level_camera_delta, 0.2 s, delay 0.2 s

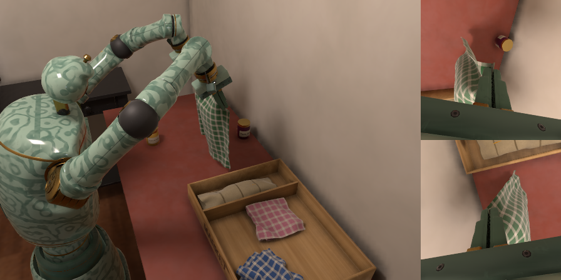R 38 579 963, 38 91 13, -85 41 -33, 2. L -51 576 1180, 39 91 14, 86 -41 32, 2. Base. Camera 906, 0 60 80, 100 1 0

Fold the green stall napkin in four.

R500500500500500500499 L500500500500500500498 B500500500
